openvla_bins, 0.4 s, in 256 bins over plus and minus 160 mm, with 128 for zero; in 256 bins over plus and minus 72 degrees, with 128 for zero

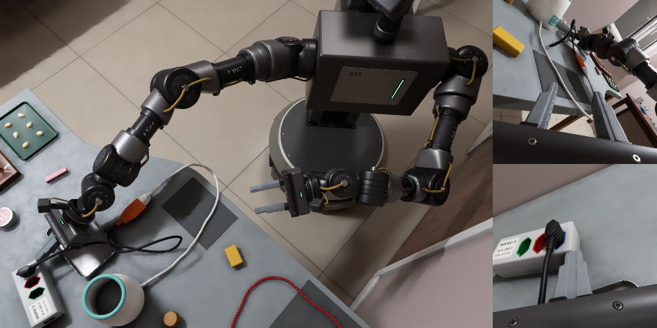R -486 216 877, -67 73 10, -64 -65 41, 0. L 27 89 908, -98 21 2, -21 -96 -18, 44. Camera 925, 1 -42 -91

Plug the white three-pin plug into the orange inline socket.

108 135 125 127 127 128 0 128 128 128 128 128 128 102
